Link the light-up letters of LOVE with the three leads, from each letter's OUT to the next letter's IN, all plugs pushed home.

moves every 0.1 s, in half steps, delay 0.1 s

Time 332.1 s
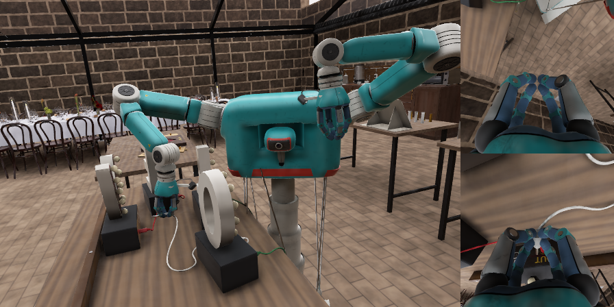C515 R433615475488599500432491427011t500490622i510500621m500514623r486500622e399518517 L566547441509599492494509599008t500511623i511500623m500489623r489500623e633497445

R505496490500496500500 B499499490
R505496488 L497498503500502500500 B500498489
R505498485500496500500 B500498488
R505498485500496500500 L497498500 B500497487
R507496486500496500500 L497496503 B500497486
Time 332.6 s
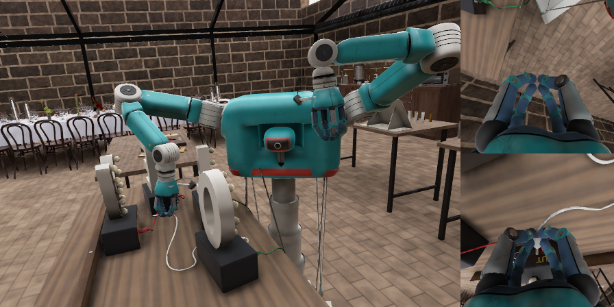C515 R433615476488599499432491428011t500490622i510500621m500514623r486500622e400518519 L562547440509599492499509600008t500511623i511500623m500489623r489500623e630497441

R507496483500494500500 L495496504 B499496486
R507498481500494500500 B499496485
R508498482500494500500 L495498504 B500495483
R507498481500496500500 L494498502500502500500 B500494483
R509498477500494500500 L494498500 B499494483
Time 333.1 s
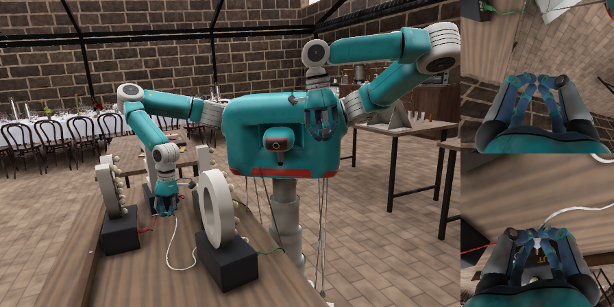C515 R433614477488599500431491428011t500490622i510500621m500514623r486500622e402518521 L557547440508599491504509600008t500511623i511500623m500489623r489500623e624497436

R512496477498494501500 L497496503 B499493480
R510496478498494501500 L497496505 B500493478
R507498478500494500500 L493498504500502500500 B501492478
R509500474500492500500 L493500501 B501491479
R511498470500492500500 L496498501 B501490479
